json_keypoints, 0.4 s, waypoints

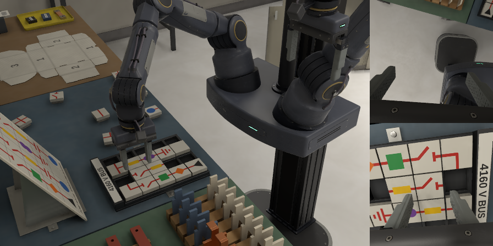R 569 2 66, 0 0 -100, 98 -19 0, 57. L 281 322 395, 0 0 -100, 0 -100 0, 110. Base. Camera 1010 849 850, -48 -66 -57, -80 60 -4
{"right": {"points": [568.6, 1.9, 186.0, 531.3, 10.0, 65.9, 606.8, -5.0, 66.2]}, "left": {"points": [281.7, 322.3, 514.5, 281.5, 257.1, 394.6, 281.5, 387.1, 394.4]}, "base": [0.0, 0.0, 0.000]}

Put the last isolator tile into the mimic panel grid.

{"right": {"points": [569.5, -142.0, 197.4, 538.9, -118.1, 77.5, 600.0, -164.9, 77.3]}, "left": {"points": [281.7, 321.4, 514.7, 281.6, 256.4, 394.7, 281.6, 386.4, 394.7]}, "base": [0.1, 0.0, 0.000]}
